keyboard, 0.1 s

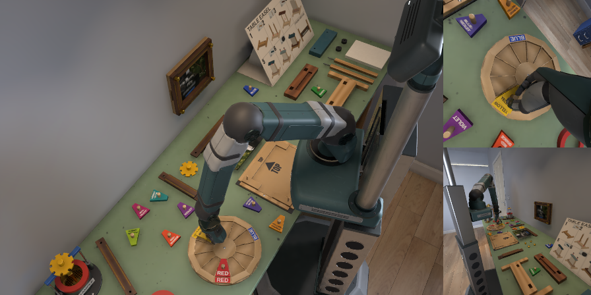R -102 1376 656, -51 80 32, 68 60 -42, 0, tips 22 39 123, 18 60 109, 6 44 74. Base. Camera 1424, -3 80 60, 100 3 0

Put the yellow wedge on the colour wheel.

> d1 s1 q2
